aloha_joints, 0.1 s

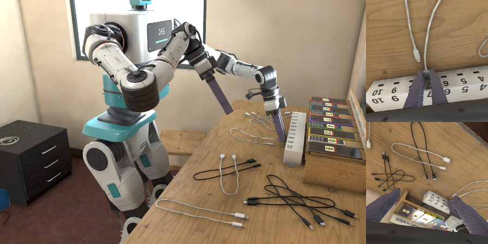R joints 70 39 -64 137 57 -101 61, 423 -104 224, 51 14 -85, -39 92 -8, 128. L joints 57 22 -64 79 43 -81 49, 602 134 33, 34 0 -94, -1 100 0, 15. Torso joints 354. Base. Camera 663 -1071 557, -35 86 -37, 93 37 0
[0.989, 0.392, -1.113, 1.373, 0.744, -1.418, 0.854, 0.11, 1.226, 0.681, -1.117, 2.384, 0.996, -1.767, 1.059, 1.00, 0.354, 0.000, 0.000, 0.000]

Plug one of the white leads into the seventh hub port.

[0.989, 0.393, -1.112, 1.375, 0.743, -1.418, 0.855, 0.20, 1.226, 0.681, -1.117, 2.385, 0.996, -1.767, 1.060, 1.00, 0.354, 0.000, 0.000, 0.000]
